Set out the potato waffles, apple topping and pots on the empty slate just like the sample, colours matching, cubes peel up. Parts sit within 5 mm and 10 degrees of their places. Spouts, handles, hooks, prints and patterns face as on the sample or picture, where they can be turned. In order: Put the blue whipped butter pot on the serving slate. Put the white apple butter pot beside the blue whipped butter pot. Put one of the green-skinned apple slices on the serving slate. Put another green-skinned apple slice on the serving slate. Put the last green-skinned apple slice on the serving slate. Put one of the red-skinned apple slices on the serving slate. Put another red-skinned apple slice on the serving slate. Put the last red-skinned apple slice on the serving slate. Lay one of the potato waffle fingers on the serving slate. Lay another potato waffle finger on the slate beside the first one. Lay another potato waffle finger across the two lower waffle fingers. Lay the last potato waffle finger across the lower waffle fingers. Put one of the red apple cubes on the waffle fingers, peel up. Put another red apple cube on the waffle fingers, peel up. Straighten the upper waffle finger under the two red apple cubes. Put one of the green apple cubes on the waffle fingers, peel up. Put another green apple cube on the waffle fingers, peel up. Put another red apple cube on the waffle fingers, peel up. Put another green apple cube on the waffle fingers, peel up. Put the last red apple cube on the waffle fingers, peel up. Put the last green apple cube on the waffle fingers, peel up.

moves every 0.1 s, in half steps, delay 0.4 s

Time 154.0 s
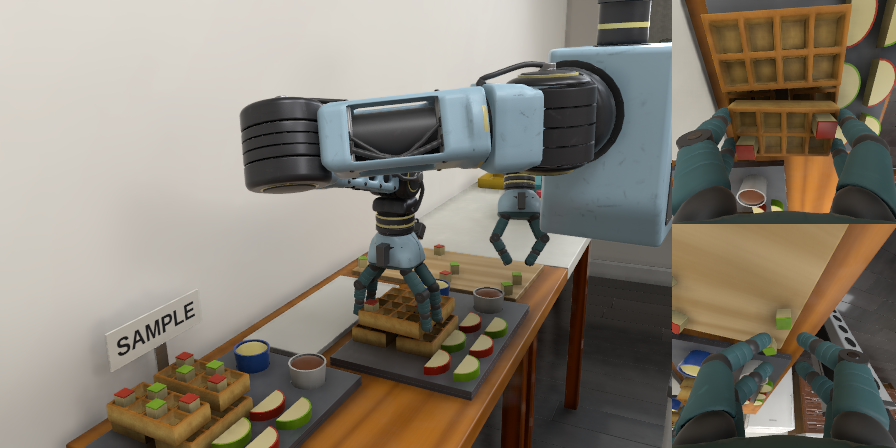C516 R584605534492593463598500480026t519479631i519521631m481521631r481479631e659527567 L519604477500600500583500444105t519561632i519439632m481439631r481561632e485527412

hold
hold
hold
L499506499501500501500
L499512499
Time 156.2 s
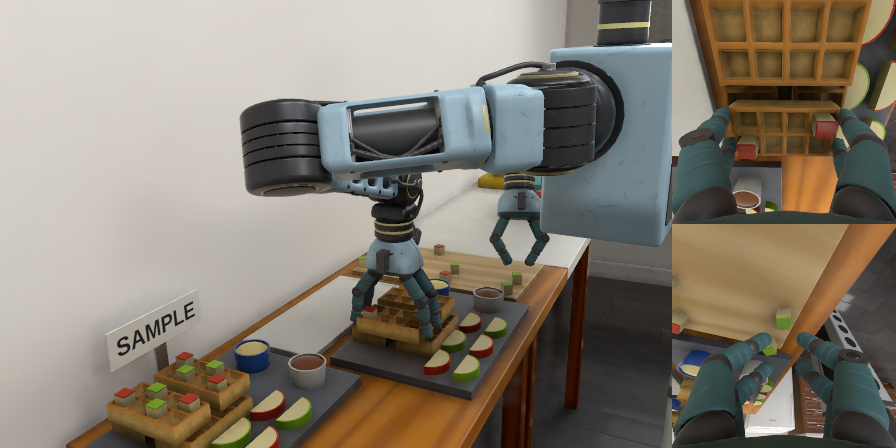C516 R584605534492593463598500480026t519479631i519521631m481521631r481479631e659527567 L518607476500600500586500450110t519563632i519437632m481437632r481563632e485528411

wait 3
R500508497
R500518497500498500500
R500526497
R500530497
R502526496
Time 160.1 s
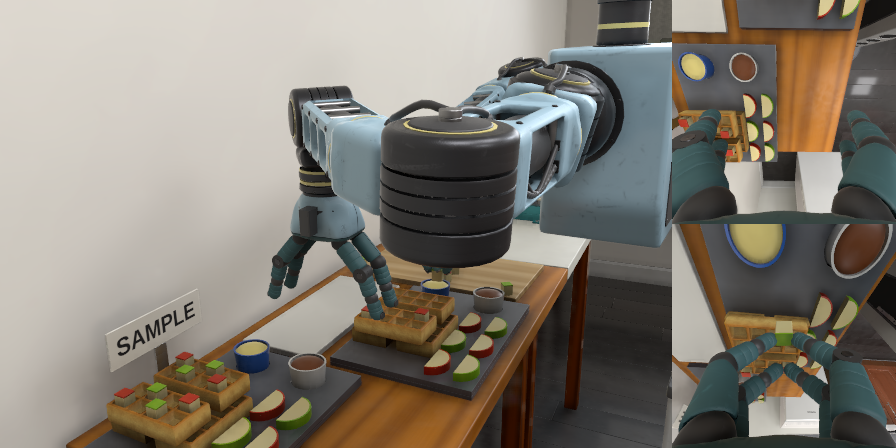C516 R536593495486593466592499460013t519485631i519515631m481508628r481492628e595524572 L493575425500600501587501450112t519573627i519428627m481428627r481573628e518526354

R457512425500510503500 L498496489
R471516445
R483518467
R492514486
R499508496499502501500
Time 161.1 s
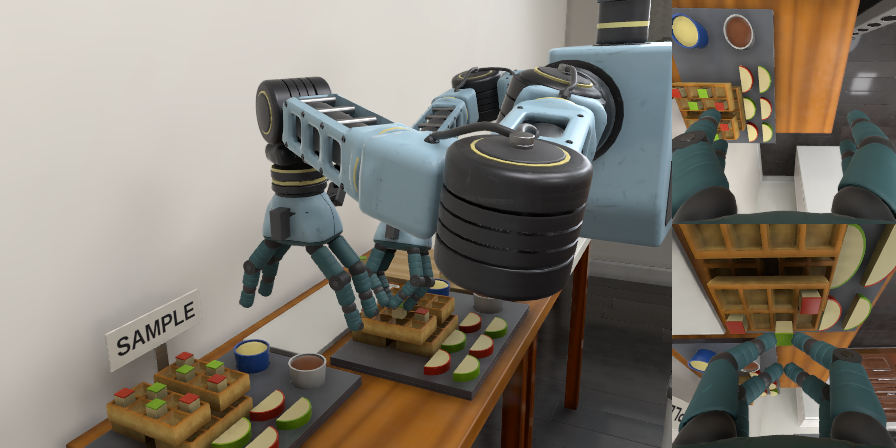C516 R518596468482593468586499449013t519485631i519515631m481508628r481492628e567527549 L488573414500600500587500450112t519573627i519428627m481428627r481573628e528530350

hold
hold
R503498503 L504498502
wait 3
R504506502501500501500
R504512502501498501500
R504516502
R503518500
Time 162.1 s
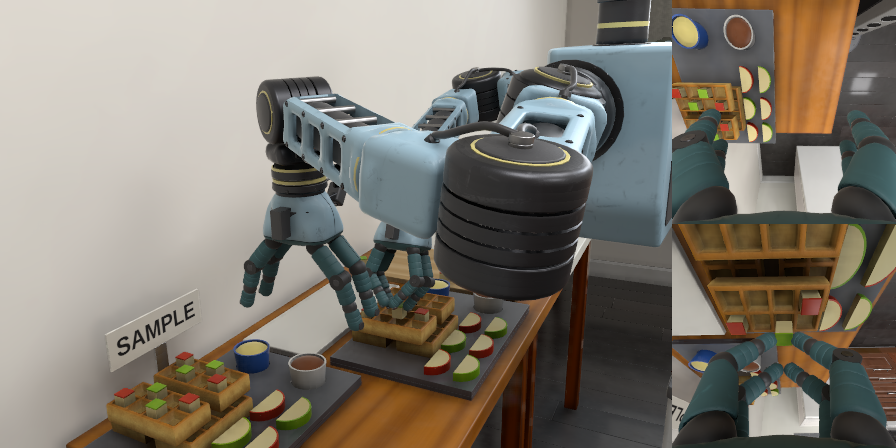C516 R518596468482593468586499449013t519485631i519515631m481508628r481492628e567527549 L488573414500600500587500450112t519573627i519428627m481428627r481573628e528530350

R503516500
R503512500
hold
R503502500
hold
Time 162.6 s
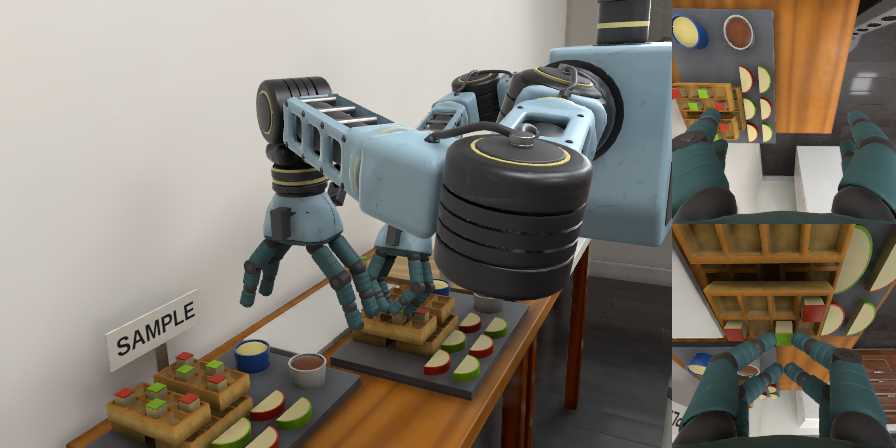C516 R518599468481593468587500450013t519485631i519515631m481508628r481492628e567529549 L488573414500600500587500450112t519573627i519428627m481428627r481573628e528530350

hold
Rt500503499i500496499
Rt500501500i500501500
Rt500498500i500502500m500502500r500498500
Rt500495500i500504500m500505500r500495500
Rt500494500i500505500m500509501r500492501
Ri500503500m500509502r500491502
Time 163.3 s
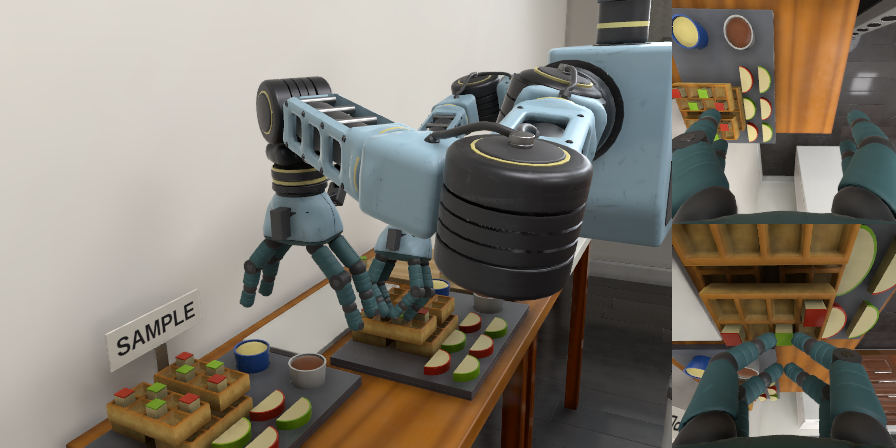C516 R518601468481593468587500450014t519485631i519515631m481508628r481492628e567529549 L488573414500600500587500450112t519573627i519428627m481428627r481573628e528530350

Ri500502500m500508502r500493502
Rm500506502r500495502
R503496500r500496501
R504490502
R508476506500498503500r500498501
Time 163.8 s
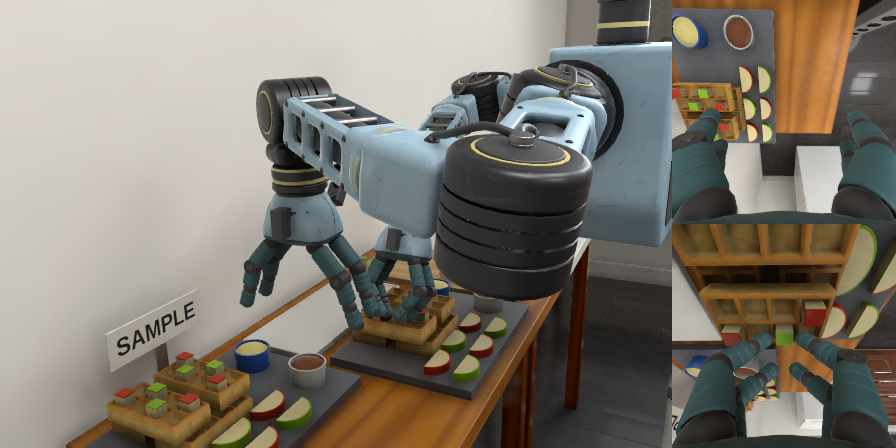C516 R518600468481593468587500450025t519480631i519521631m481515629r481485629e567529549 L488573414500600500587500450112t519573627i519428627m481428627r481573628e528530350

R517454512500496503500
R536440530500490500500m500501500 L504498502
R561440550500484500500
R581454572500478500500
R593472582500474500500e591478580
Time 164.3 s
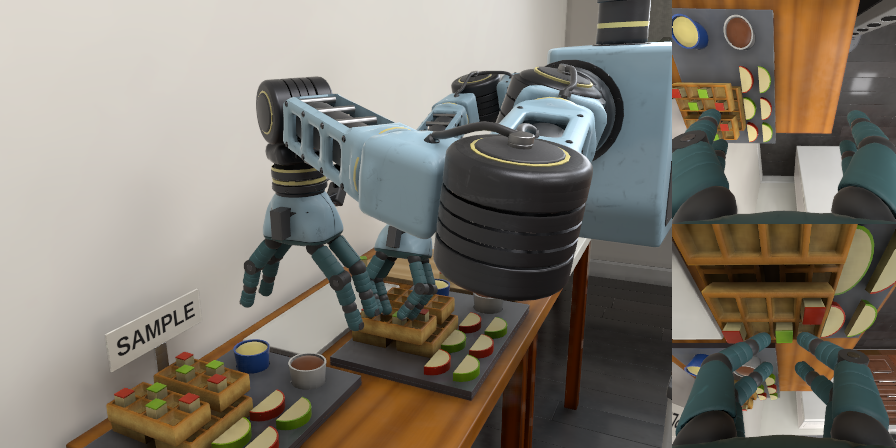C516 R518599468481593468587500450026t519479631i519521631m481520631r481479631e567529549 L488573414500600500587500450112t519573627i519428627m481428627r481573628e528530350

R599490588499470499500e602490574
R602504588500470497500e608498569
R602516588500470497500e618502559 Le497502503
R602522588501470499500e624506551
R602530588501470499500e629514538 L503500500
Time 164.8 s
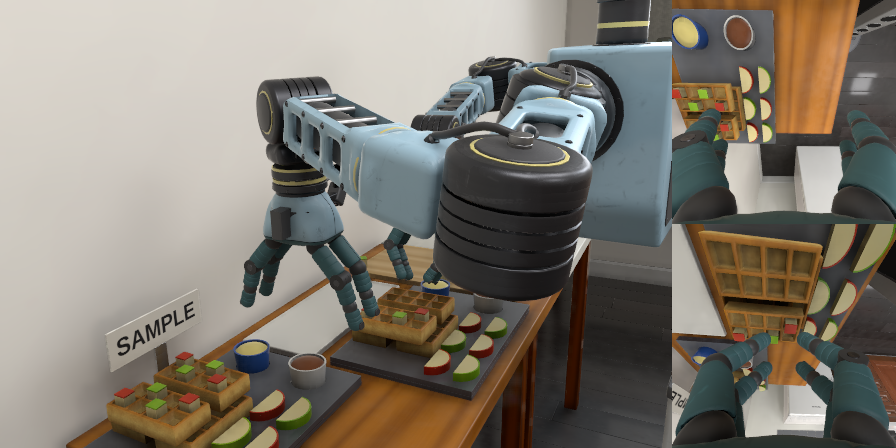C516 R530588479484593466592501461026t519479631i519521631m481521631r481478631e579523562 L488573414500600500587500450112t519573627i519428627m481428627r481573628e527530350

R600534587501472499500e632512530
R599538585500472497500
R596542583500472497500
R591542577501474499500
R581542569501476499500
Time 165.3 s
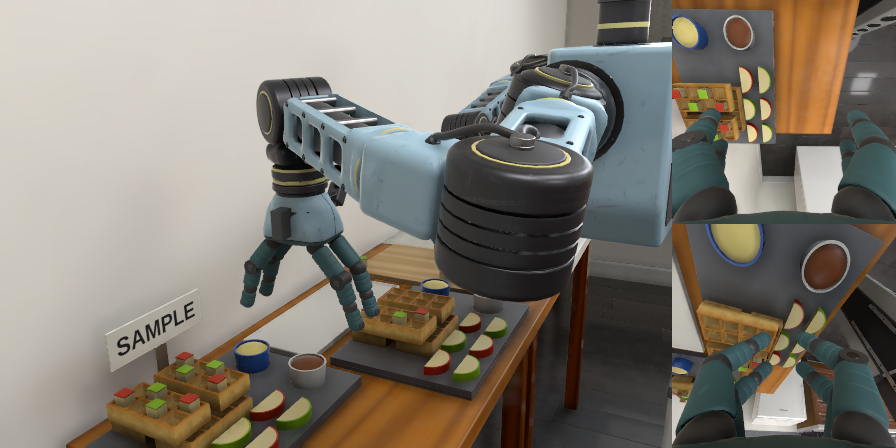C516 R551591499492593463598502481026t519479631i519521631m481521631r481478631e604523575 L488573414500600500587500450112t519573627i519428627m481428627r481573628e528530350

R565538555501482499500
R550534541501486499500
R532526525
R518516513501494499500
R508508506
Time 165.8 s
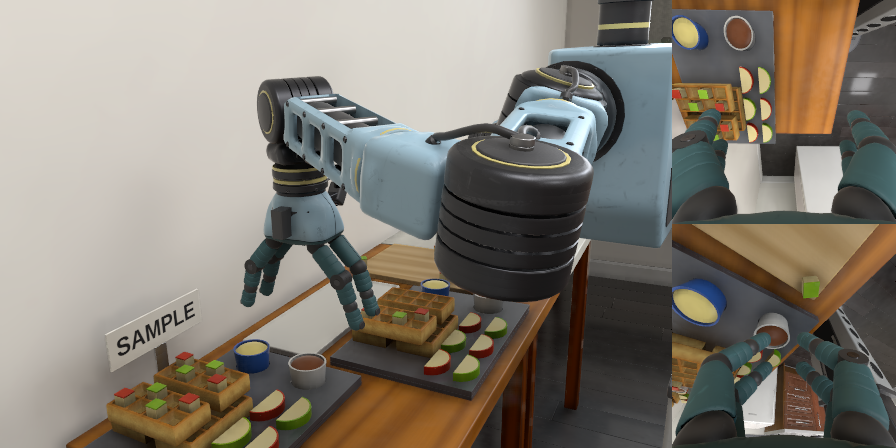C516 R570600516499593462600501501026t519479631i519521631m481521631r481478631e632526577 L488573414500600500587500450112t519573627i519428627m481428627r481573628e527530350

R504504502
R503502500500500500500
hold
hold
hold
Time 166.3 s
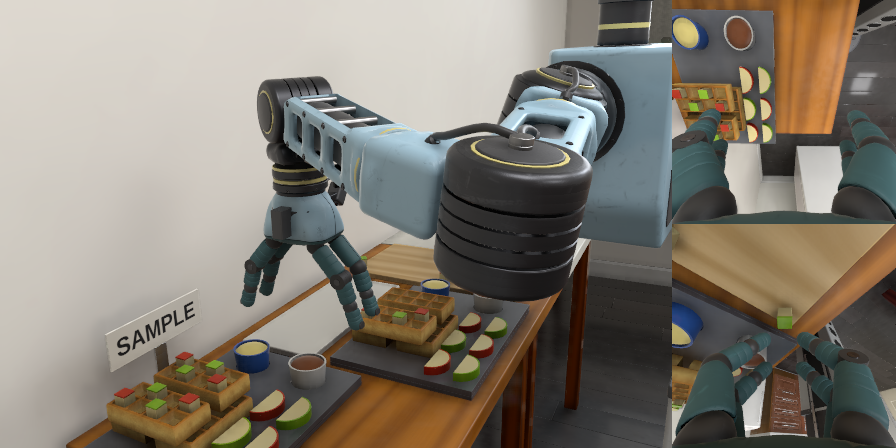C516 R577605522502593462600501507026t519479631i519521631m481521631r481478631e639528575 L488573414500600500587500450112t519573627i519428627m481428627r481573628e527530350

hold
hold
R501500499
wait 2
R501508499
R501518499
R501526499501500499500
R501528499
R501526499
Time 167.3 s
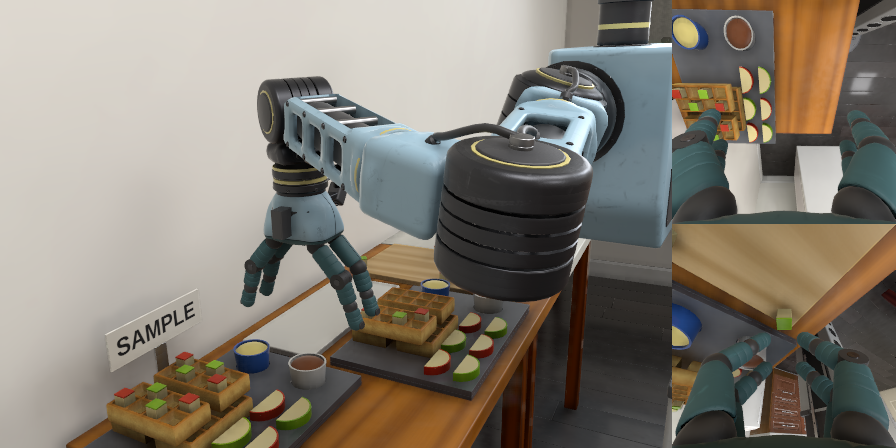C516 R577605522502593462600501507026t519479631i519521631m481521631r481478631e639528575 L488573414500600500587500450112t519573627i519428627m481428627r481573628e527530350

R501520499
hold
hold
hold
R503500500
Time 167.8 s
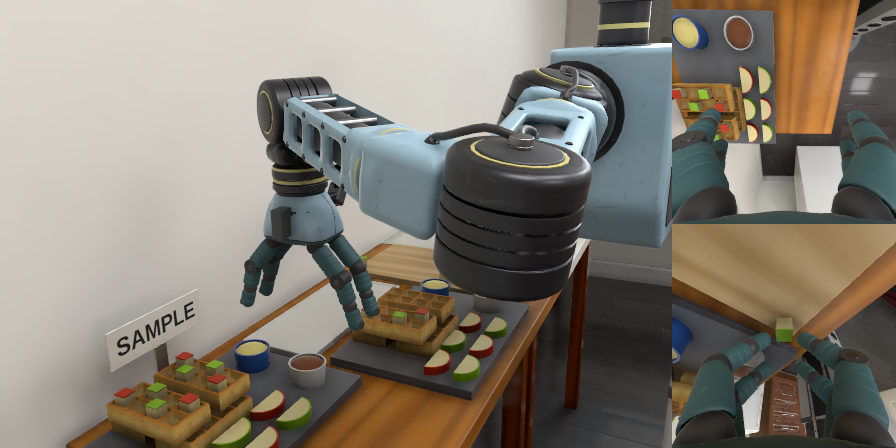C516 R577611522503593463600500507026t519479631i519521631m481521631r481478631e637529576 L488573414500600500587500450112t519573627i519428627m481428627r481573628e527530350

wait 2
Rt500505500i500495500m500496500r500506500
hold
Rt500505500i500495500m500496500r500506500
Rt500504500i500496500m500496500r500504500
Rt500502499i500496499r500503499
Rt500505498i500492497m500493498r500508497
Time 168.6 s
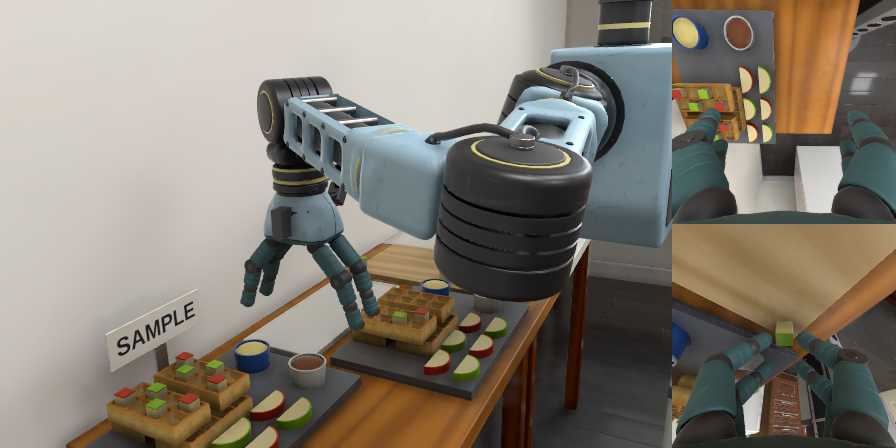C516 R577612522503593463600500507022t519481631i519519631m481520631r481481631e636530576 L488573414500600500587500450112t519573627i519428627m481428627r481573628e527530350

R501496499i500491497
R501492499t500505499i500491497m500494498r500507498
R495476494500502500500
R481454485500506500500
R457438469500512500500t500505498e463482510
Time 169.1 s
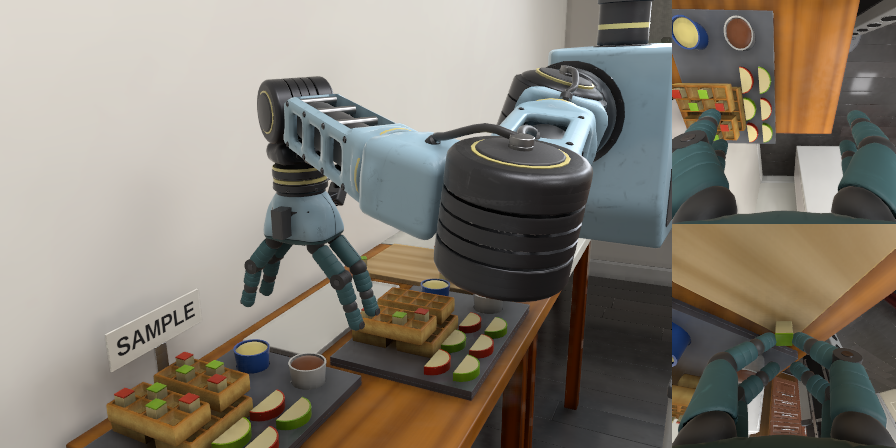C516 R577612522503593463600500507014t519485631i519516631m481513630r481489630e636530576 L488573414500600500587500450112t519573627i519428627m481428627r481573628e527530350

R434434450499520501500i500493498m500501500r500499500e425478510
R412440435499526501500t500504498i500494498m500502500r500498500
R398452426499530501500t500503499m500502501r500497501
R392462420497532500500t500504499i500493497m500501500r500499500
R390470417499532501500t500505499i500492497m500499500r500501500
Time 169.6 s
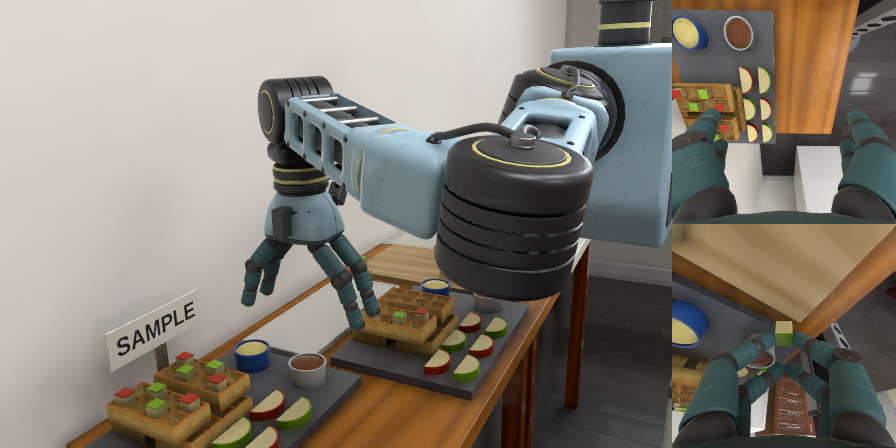C516 R572604518501593463600500503013t519485631i519515631m481509629r481494628e634528576 L488573414500600500587500450112t519573627i519428627m481428627r481573628e527530350

R390478417499532501500m500498499e362492467
R388484415499534501500e367494454
R387490417499534501500t500505498e376498443
R390496417499532501500e383502437
R395500423498530504500t500504498i500494498m500501500r500499500e399506433
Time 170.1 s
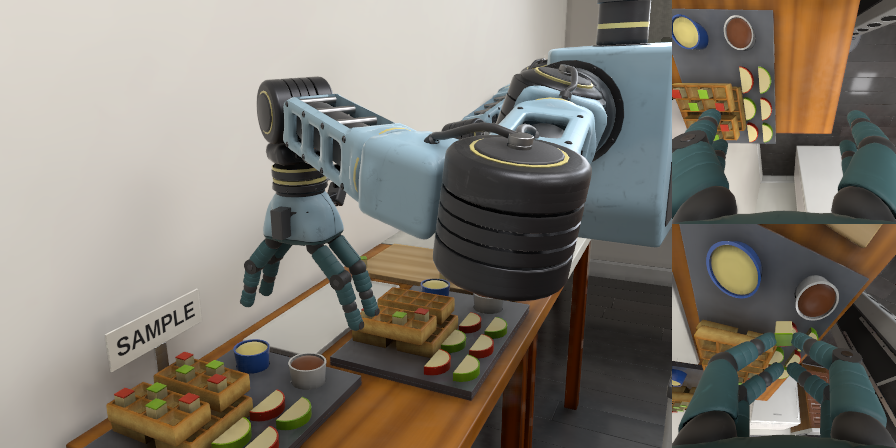C516 R549595502494593464598499481014t519485631i519515631m481510629r481492629e608525576 L488573414500600500587500450112t519573627i519428627m481428627r481573628e527530350

R408504430498528504500
R424508445500524503500t500505498i500492497m500500501r500500499
R445512458500518503500m500499500
R465512475500512503500r500501500
R482510487
